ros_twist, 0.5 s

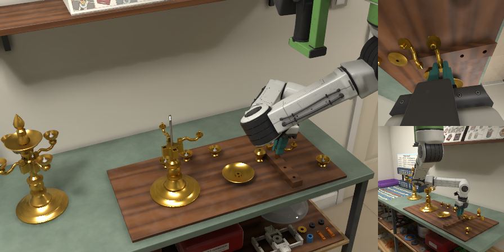R 648 99 77, 0 21 -98, -100 2 0, 13. Base. Camera -475 847 1035, 79 -28 -54, -36 -93 -4

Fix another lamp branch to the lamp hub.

twist: {linear: {x: -0.116, y: 0.110, z: 0.100}, angular: {x: -0.01, y: 0.00, z: 0.14}}
gripper: {position: 0.000}
cmd_vel: {linear: {x: 0.000, y: 0.000}, angular: {z: 0.000}}
